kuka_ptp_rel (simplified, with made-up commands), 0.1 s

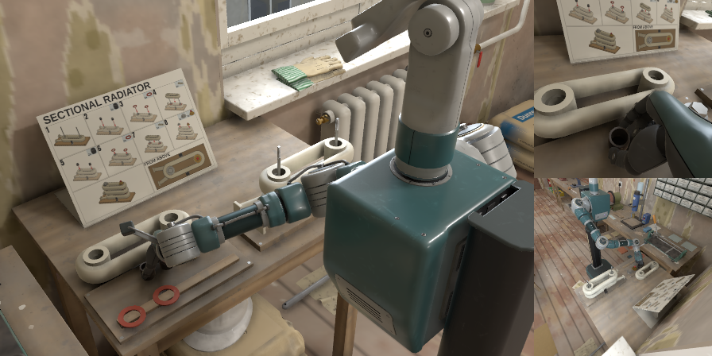R joints 54 -2 -85 70 9 -80 131, 600 167 20, 32 35 -88, 74 -67 0, 17, tips 15 25 124, 15 69 125, 6 44 73, -10 40 65, -21 39 59. Torso joints 732. Base. Camera -291 550 941, 62 -52 -59, -65 -76 -1

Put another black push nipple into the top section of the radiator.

PTP_REL {A1 0.28, A2 0.39, A3 0.36, A4 1.14, A5 0.23, A6 -0.84, A7 -0.31}
GRIP(0.9)
SET_middle({middle_x 0.0, middle_y 0.0, middle_z -1.2})
SET_ring({ring_x 0.0, ring_y 0.0, ring_z -1.2})
SET_little({little_x 0.0, little_y 1.5, little_z -1.2})
